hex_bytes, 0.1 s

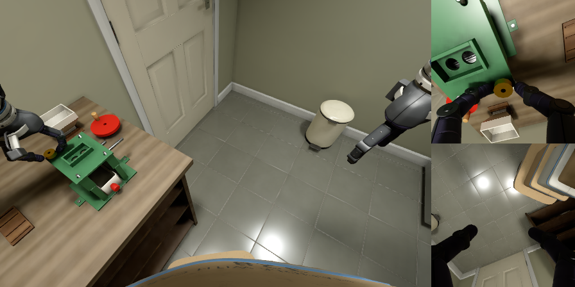R 300 315 220, 0 100 0, -89 0 -46, 69, tips 0 -43 146, 0 42 147. L -418 412 277, -10 99 13, -79 0 -61, 28, tips 0 23 146, 0 -21 146. Base. Camera 572, 0 80 60, 100 0 0

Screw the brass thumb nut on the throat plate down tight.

80080080080080080074D8008008008008008008048018038028B0749C49800800800800800800800800800
